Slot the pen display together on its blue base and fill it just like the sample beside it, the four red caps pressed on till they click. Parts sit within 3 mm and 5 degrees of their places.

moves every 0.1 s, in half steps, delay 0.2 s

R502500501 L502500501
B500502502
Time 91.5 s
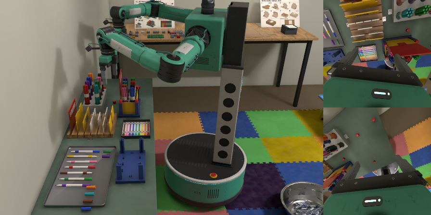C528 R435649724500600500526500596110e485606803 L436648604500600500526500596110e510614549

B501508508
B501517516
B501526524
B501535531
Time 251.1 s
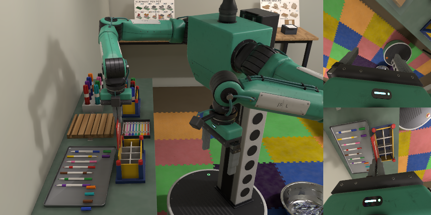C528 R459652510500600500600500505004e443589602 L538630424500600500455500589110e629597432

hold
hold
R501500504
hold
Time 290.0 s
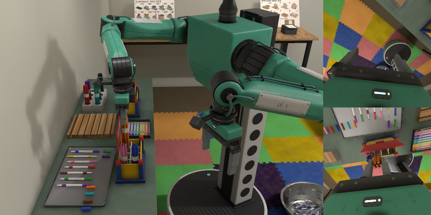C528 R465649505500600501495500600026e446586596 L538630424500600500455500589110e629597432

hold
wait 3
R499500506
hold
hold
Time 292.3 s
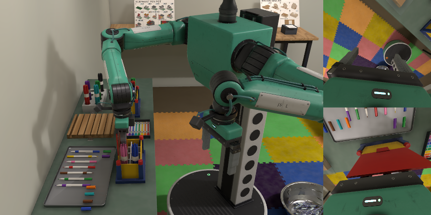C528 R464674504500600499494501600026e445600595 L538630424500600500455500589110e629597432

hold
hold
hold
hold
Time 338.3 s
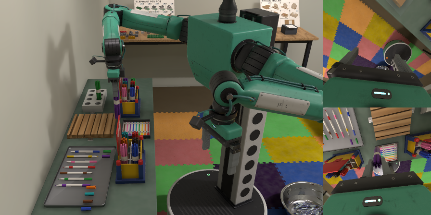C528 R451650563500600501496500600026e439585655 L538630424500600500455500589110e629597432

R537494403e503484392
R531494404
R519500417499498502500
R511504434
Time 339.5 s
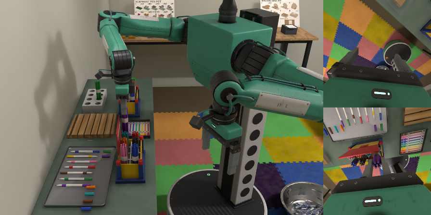C528 R463650525500600500495500600026e440585615 L538630424500600500455500589110e629597432

R499502506
hold
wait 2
R501516504
R501534504500500498500
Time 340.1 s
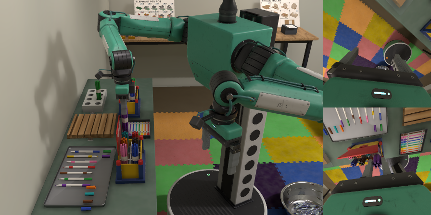C528 R463650526500600500495500600026e439585616 L538630424500600500455500589110e629597432

R499562504
R499580502
R500584502e498534492
R500576502e501528487
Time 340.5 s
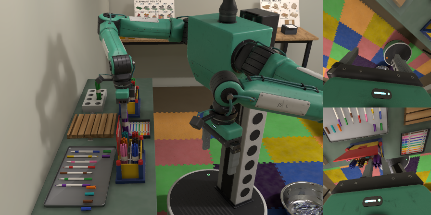C528 R463657526501600500495500600026e439589615 L538630424500600500455500589110e629597432

R500556502
R503538503
R500516502
R501506504
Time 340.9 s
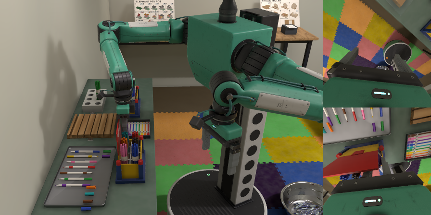C528 R463672526501600500495500600026e439596614 L538631424500600500455500589110e629597432

hold
hold
R501504504500500500510
R501504504500500500506
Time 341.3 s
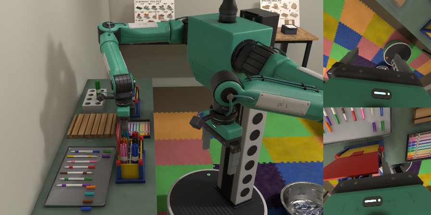C528 R463674526501600500495500600026e439597613 L538630424500600500455500589110e629597432

hold
R500500502
hold
hold
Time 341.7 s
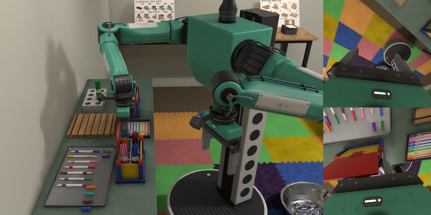C528 R463674526501600500495500600032e439598613 L538630424500600500455500589110e629597432

hold
hold
hold
hold
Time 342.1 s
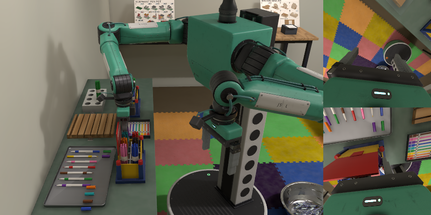C528 R463674526501600500495500600032e439598613 L538630424500600500455500589110e629597432

hold
hold
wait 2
R500476502
R500450502
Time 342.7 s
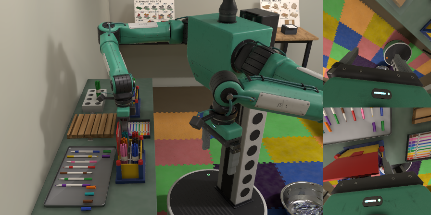C528 R463674526501600500495500600032e439597613 L538630424500600500455500589110e629597432

R501428504
R502422510
R501430531
R501446557
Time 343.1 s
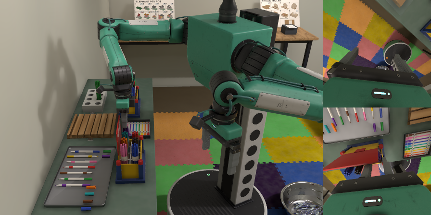C528 R463663526501600500495500600032e439593615 L538630424500600500455500589110e629597432

R496468585
R490486603500500500507e493478598
R479500612
R471506612
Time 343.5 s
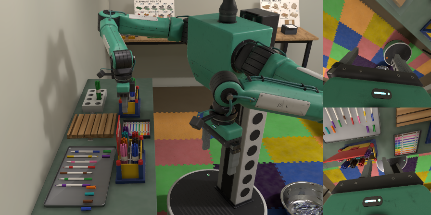C528 R463653536501600500495500600032e438586626 L538630424500600500455500589110e629597432

R464512609
R457514605
R452516602e521504604
R450516602e527502605
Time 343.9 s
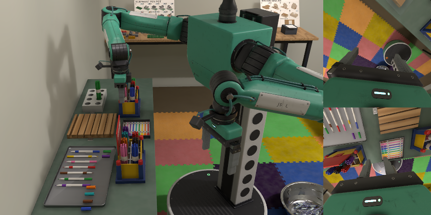C528 R456654562501600499495501600039e438587650 L538630424500600500455500589110e629597432

R446514601e532506601
R445514599e537506594
R444516600
R444514600
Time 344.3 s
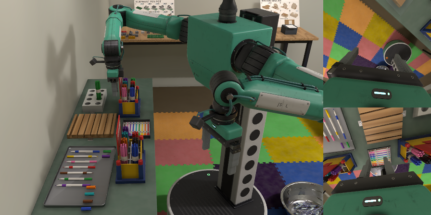C528 R445657582501600499495501600039e443589673 L538630424500600500455500589110e629597432

R444514600
R445514599
R447514599e546506565
R450514600e547504561
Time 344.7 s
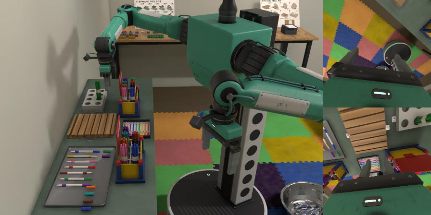C528 R433660603501600499495501600039e453592692 L538630424500600500455500589110e629598432

R450516600e545504553
R452516602
R454516601
R458516598502502501500
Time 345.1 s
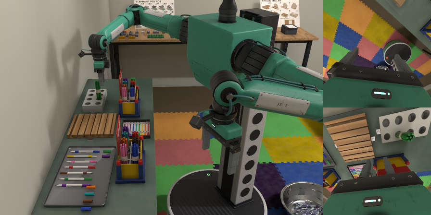C528 R422662624501600499495501600039e463595705 L538630424500600500455500589110e629597432

R465518584
R472518570
R481518550
R489514531
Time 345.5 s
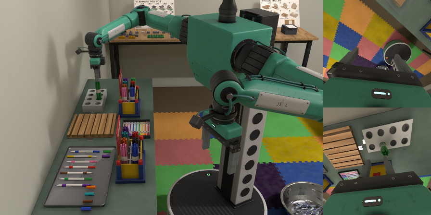C528 R413666643500600500496500600039e472597713 L538630424500600500455500589110e629597432

R495510515
R499504504
hold
hold
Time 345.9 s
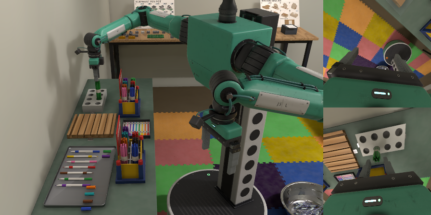C528 R411668649500600500496500600039e474598716 L538630424500600500455500589110e629597432

hold
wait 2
R501502498
hold
hold
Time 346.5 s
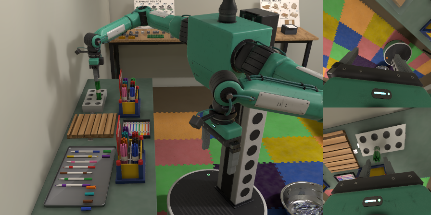C528 R411668649500600500496500600039e474598715 L538630424500600500455500589110e629597432

R502500501
hold
R502516501
R502542501
R502550501
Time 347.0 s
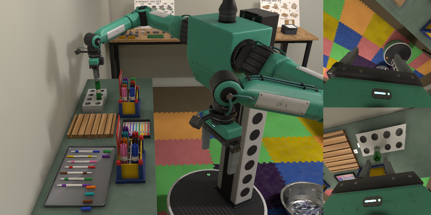C528 R411668648500600500496500600039e474598715 L538630424500600500455500589110e629597432

R500536502
R500518502
hold
R502502500
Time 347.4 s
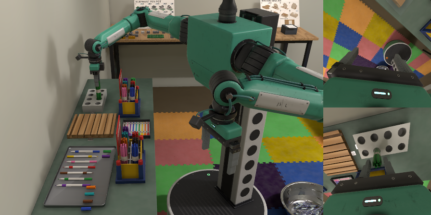C528 R411676649500600500496500600039e473600714 L538630424500600500455500589110e629597432

R502502500498498500462
hold
R502500501500500500500
hold
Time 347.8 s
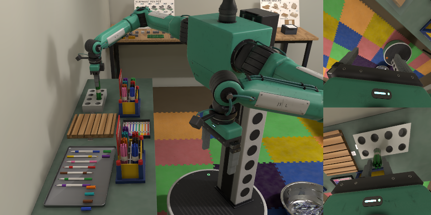C528 R411676648500600499495501600026e473600714 L538630424500600500455500589110e629597432

hold
R500502500
hold
hold
hold
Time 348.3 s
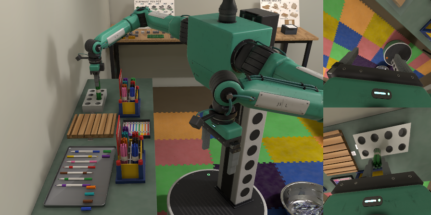C528 R411676648500600500495500600026e473600714 L538630424500600500455500589110e629597432

R502476501
R502448501
R504426499
R507422494e507482503
R519438477
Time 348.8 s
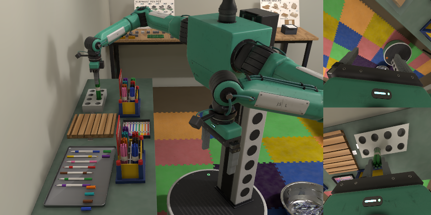C528 R411671648500600500495500600026e474599715 L538630424500600500455500589110e629597432

R533460459
R551480437
R563488419
R569492410
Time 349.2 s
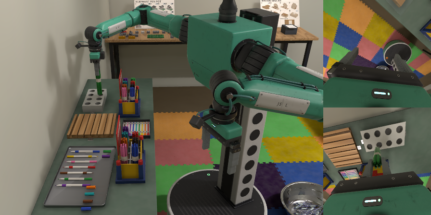C528 R415658644500600500495500600026e474597715 L538630424500600500455500589110e629597432

R568492406e461480464
R566494406
R564492405
R563492403
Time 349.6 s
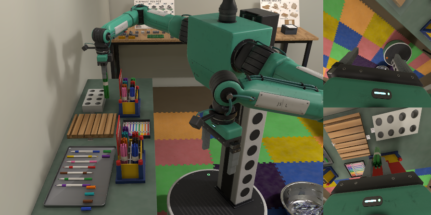C528 R428656626500600500495500600026e468595710 L538630424500600500455500589110e629597432

R561492403
R559494402e443472417
R556494400
R555492401
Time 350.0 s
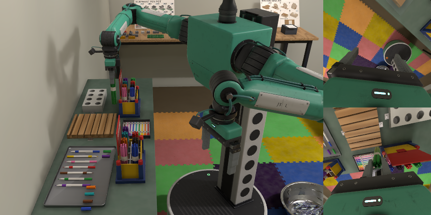C528 R441654605500600500495500600026e456592697 L538630424500600500455500589110e629598432

R554492399
R552492397
R550492398e464476383
R545492397e472476381
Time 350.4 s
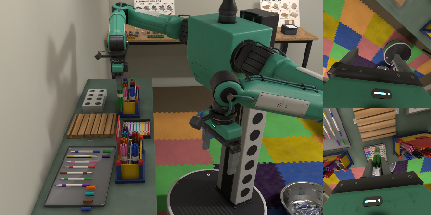C528 R452652584500600501495499600026e445587676 L538630424500600500455500589110e629598432

R545492397e480478381
R543494395498500500500e488484380
R541492396e495486384
R537494395e503490382
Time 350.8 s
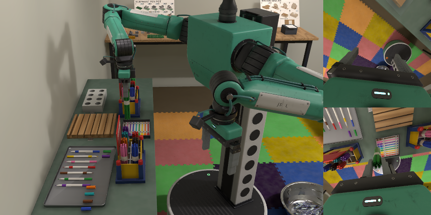C528 R462650561500600501495499600026e438584650 L538630424500600500455500589110e629597432

R535496397e509492389
R530498411e514492402
R524502428
R515506449
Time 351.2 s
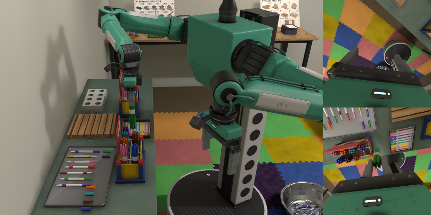C528 R470649539500600501495499600026e438582625 L538630424500600500455500589110e629597432

R509510469
R505508486
hold
hold
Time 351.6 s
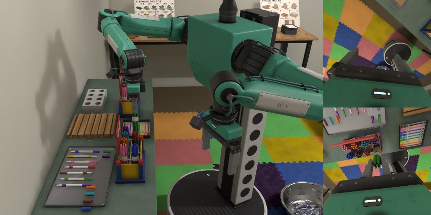C528 R474650526500600500495500600026e440583613 L538630424500600500455500589110e629597432

hold
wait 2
R499500504
hold
hold
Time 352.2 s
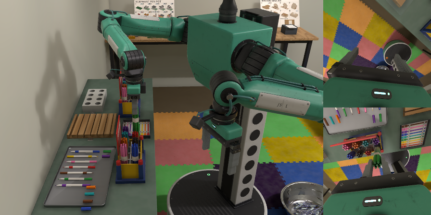C528 R474650526500600500495500600026e441583612 L538630424500600500455500589110e629597432

hold
R499518506498498500500
R499536506
R499562506498500499500
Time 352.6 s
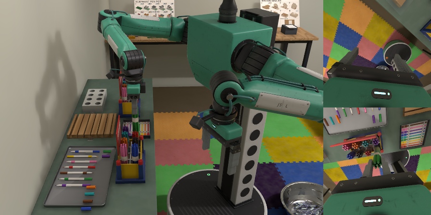C528 R473650526500600500495500600026e440583612 L538630424500600500455500589110e629597432

R500580502
R500586502
R500578502
R501556504
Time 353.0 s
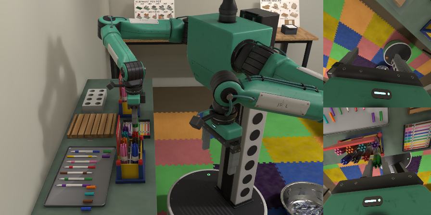C528 R473664526501600499495501600026e439590613 L538630424500600500455500589110e629597432

R503536503
R501518504
hold
hold
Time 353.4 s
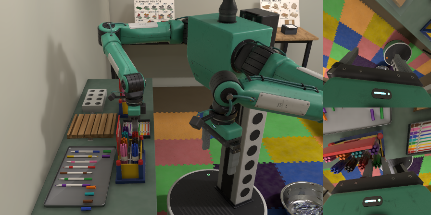C528 R473674526501600499495502600026e439597611 L538630424500600500455500589110e629597432

R500504502500500500510
R500504502500500500506
hold
hold
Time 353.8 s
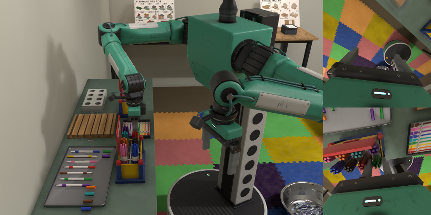C528 R473674526501600498495502600033e439598611 L538630424500600500455500589110e629597432

hold
hold
hold
hold
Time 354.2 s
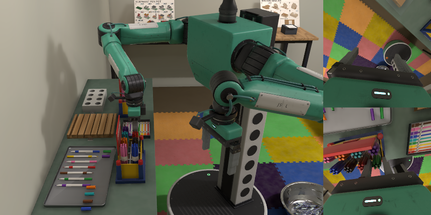C528 R473674526501600498495502600032e439598611 L538630424500600500455500589110e629597432

hold
R500474502e500472502
R501446504
R501416512
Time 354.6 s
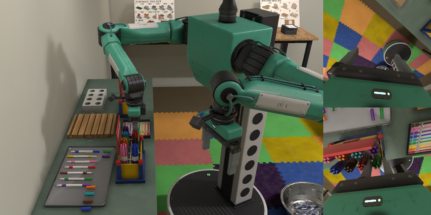C528 R473674526501600499495501600032e439598611 L538630424500600500455500589110e629597432

R500404525
R498402546
R499416564502500501540
R496436571502500501540
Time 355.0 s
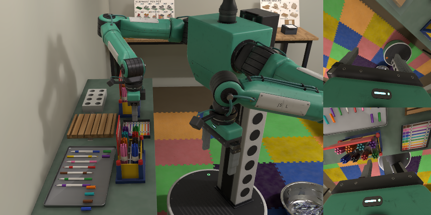C528 R473656529500600498495502600032e439588615 L538630424500600500455500589110e629597432

R497454564502500500540
R497476548502500500523e500476543
R500492533e502482524
R500502518
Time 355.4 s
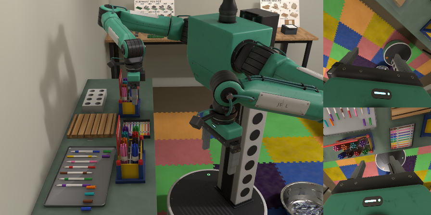C528 R472643543500600499495501600080e438580628 L538630424500600500455500589110e629597432

hold
hold
hold
hold
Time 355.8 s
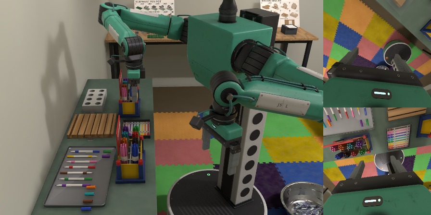C528 R472643545500600500495500600080e438579632 L538630424500600500455500589110e629597432

hold
hold
hold
hold
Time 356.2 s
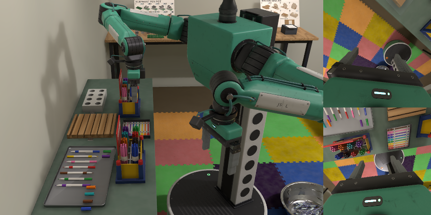C528 R472643545500600500495500600080e438579632 L538630424500600500455500589110e629597432

hold
hold
hold
hold
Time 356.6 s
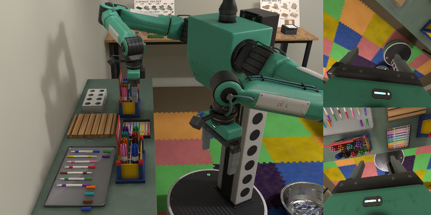C528 R472643545500600500495500600080e438579632 L538630424500600500455500589110e629597432

done
